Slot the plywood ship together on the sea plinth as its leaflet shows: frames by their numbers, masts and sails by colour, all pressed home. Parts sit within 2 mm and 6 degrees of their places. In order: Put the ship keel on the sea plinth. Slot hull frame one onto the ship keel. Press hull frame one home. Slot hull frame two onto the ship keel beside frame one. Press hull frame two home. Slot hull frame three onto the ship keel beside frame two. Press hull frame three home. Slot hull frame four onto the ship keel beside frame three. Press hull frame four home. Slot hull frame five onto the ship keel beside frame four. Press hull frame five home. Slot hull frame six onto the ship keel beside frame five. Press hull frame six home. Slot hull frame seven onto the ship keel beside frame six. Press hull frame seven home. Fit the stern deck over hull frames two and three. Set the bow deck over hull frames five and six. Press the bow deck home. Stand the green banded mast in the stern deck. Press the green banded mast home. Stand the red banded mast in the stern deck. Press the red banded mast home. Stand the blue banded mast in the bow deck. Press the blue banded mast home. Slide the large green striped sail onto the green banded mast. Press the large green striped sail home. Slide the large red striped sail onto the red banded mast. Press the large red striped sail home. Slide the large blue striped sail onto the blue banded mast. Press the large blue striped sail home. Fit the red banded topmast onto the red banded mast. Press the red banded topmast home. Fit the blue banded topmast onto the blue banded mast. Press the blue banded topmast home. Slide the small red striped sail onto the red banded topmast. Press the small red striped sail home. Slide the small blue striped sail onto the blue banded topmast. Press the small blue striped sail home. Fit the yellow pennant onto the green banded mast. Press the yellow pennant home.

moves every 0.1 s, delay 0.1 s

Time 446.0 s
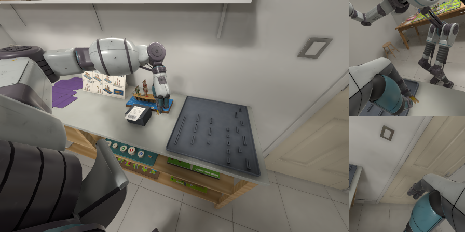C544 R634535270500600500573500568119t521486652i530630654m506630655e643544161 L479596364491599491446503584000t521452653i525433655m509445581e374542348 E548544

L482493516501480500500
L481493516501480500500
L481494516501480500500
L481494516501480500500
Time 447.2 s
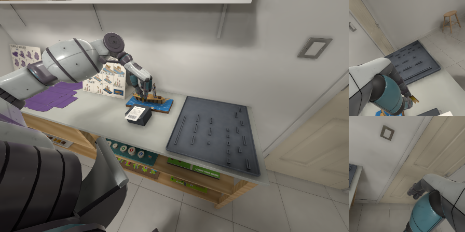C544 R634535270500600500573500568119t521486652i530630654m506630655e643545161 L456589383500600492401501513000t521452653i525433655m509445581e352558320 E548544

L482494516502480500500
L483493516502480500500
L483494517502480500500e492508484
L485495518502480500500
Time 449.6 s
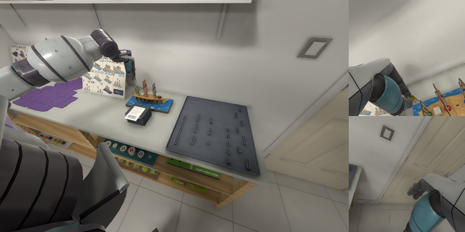C544 R634535270500600500573500568119t521486652i530630654m506630655e643544161 L430588430502600508497508400000t521452653i525433655m509445581e349554316 E548544

L501512500
hold
hold
Lt502494499
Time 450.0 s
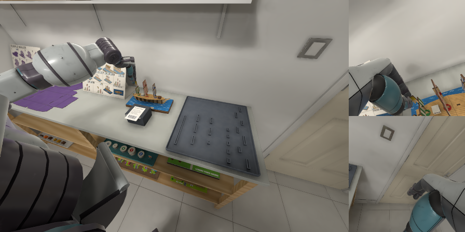C544 R634535270500600500573500568119t521486652i530630654m506630655e643545161 L430592430502600509499509400000t521452653i525433655m509445581e349554316 E548544

hold
L500502499501500501500
L500504498502500502500
L501505498502500502500
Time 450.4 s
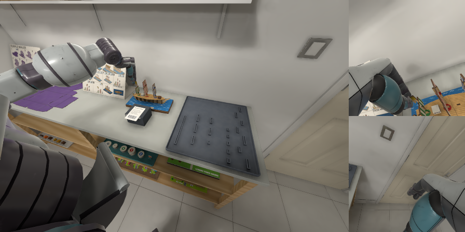C544 R634535270500600500573500568119t521486652i530630654m506630655e643544161 L430593430500599511499511401000t521452654i525433655m509445581e349554316 E548544

L501504498502501502500
L500503499
L499503500
L499503501
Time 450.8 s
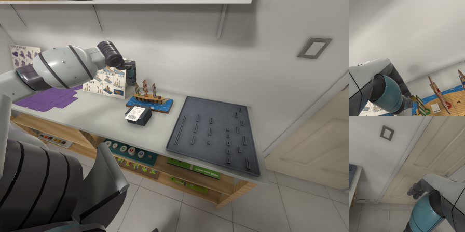C544 R634535270500600500573500568119t521486652i530630654m506630655e643544161 L430594429499599513498512401000t521452654i525433655m509445581e348554315 E548544

L499503501
L500503500
L500503499
hold
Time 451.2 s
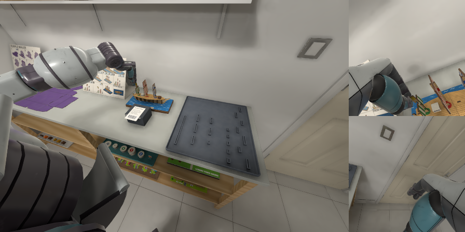C544 R634535270500600500573500568119t521486652i530630654m506630655e643544161 L430595429499599512498512401000t521452654i525433655m509445581e348554315 E548544

L500501500
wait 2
L500501500
L500502500499500501500
L500503500
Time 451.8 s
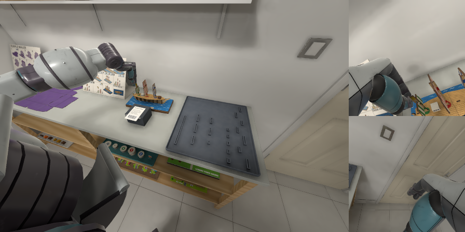C544 R634535270500600500573500568119t521486652i530630654m506630655e643544161 L430596429498599512498512401000t521452654i525433655m509445581e348554315 E548544

L500503500499501501500
L500504500499501500500
L500504500499501500500
L500503500
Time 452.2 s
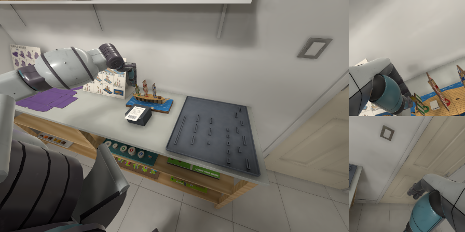C544 R634535270500600500573500568119t521486652i530630654m506630655e643544161 L430598429498599510496510401000t521452654i525433655m509445581e348553316 E548544

hold
hold
Lt501497499i501504499
Lt500499500i500501500
Lt500501500i500499500
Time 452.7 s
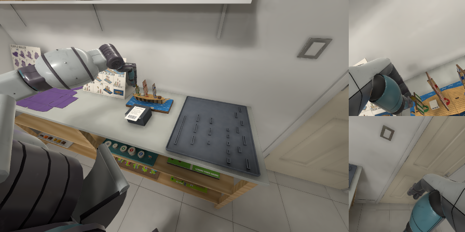C544 R634535270500600500573500568119t521486652i530630654m506630655e643545161 L430598429498599510496510401000t521452654i525433656m509445581e348553316 E548544

Lt500501500
Lt500501500i500499500
Lt501501500i500499500
Lt500505499i499495499m500500501
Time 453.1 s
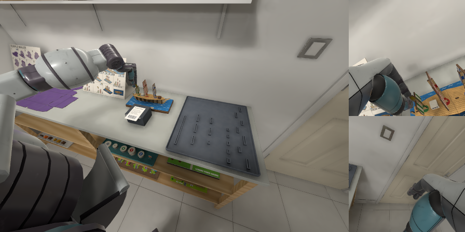C544 R634535270500600500573500568119t521486652i530630654m506630655e643544161 L430598429498599510496510401000t521454654i525431656m509445581e348553316 E548544

Lt500507499i499492499m500501506
Lt500508500i499491500m500500504
Lm500500503
Lm500500503
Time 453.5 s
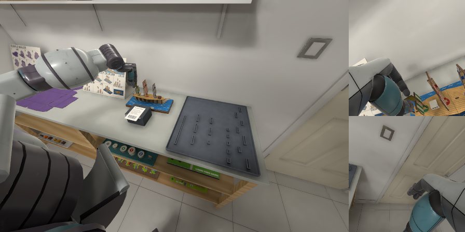C544 R634535270500600500573500568119t521486652i530630654m506630655e643544161 L430598429498599510496510401007t521461653i524423655m509446585e348553316 E548544

hold
Lm500500503
Lm500500503
hold
L500499500m500500503
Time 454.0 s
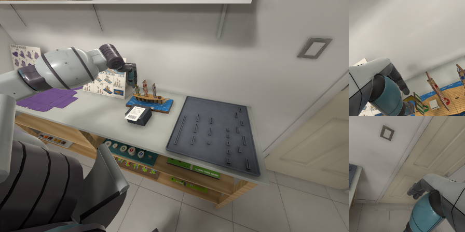C544 R634535270500600500573500568119t521486652i530630654m506630655e643544161 L430598429498599510496510401009t521463654i524422655m509446590e348553316 E548544

L500494500m500500503
L501486500e501504501
L502484499500497500500
L503488496500491499500
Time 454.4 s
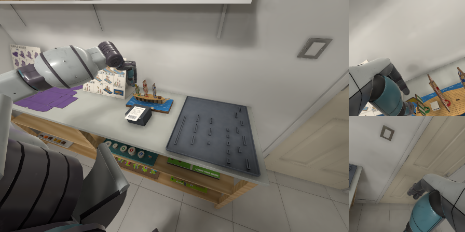C544 R634535270500600500573500568119t521486652i530630654m506630655e643545161 L430594429498599510498510401009t521463654i524422655m509446593e349554316 E548544

L506495492501485499500
L508498490501482499500
L508500490501481499500
L507501491501482499500
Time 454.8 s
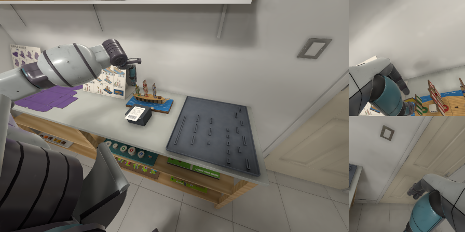C544 R634535270500600500573500568119t521486652i530630654m506630655e643545161 L433592426498599511521512403009t521463654i524422655m509446593e351552320 E548544

L506502492500485499500e508500512
L504503494500489499500e506501509
L502504497500493500500
L501508498
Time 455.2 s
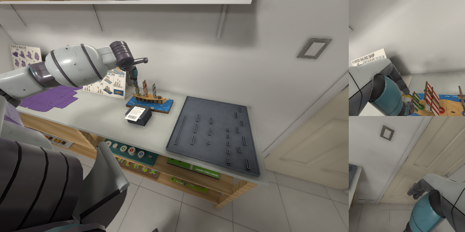C544 R634535270500600500573500568119t521486652i530630654m506630655e643544161 L434593423498599512537512408009t521463654i524422655m509446593e353552323 E548544

L501506500
L500505500
hold
hold
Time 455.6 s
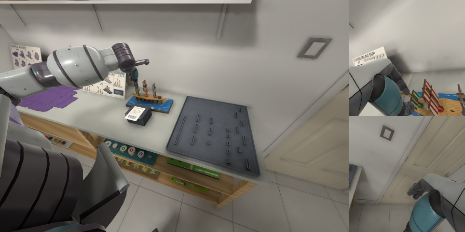C544 R634535270500600500573500568119t521486652i530630654m506630655e643544161 L435594423497599512538512408009t521463654i524422655m509446593e353551324 E548544

hold
L499503500499503500500
L499504500499504500500
L498506500499503500500i500499499
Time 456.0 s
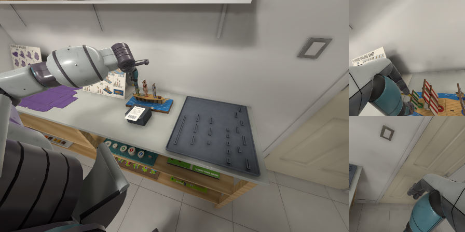C544 R634535270500600500573500568119t521486652i530630654m506630655e643544161 L435594423497599512535512407009t521463654i524422655m509446593e352552323 E548544

L499508500i499499499
L499510500
L500511500
L499510500i499499501
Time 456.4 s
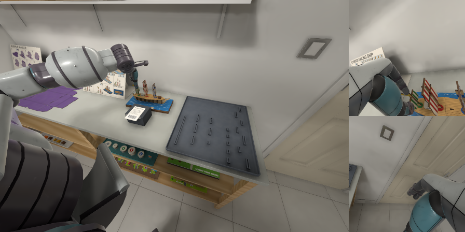C544 R634535270500600501573500568119t521486652i530630654m506630655e643545162 L435595423497599513534513407009t521463654i523422654m509446593e352552323 E548544

hold
hold
hold
hold
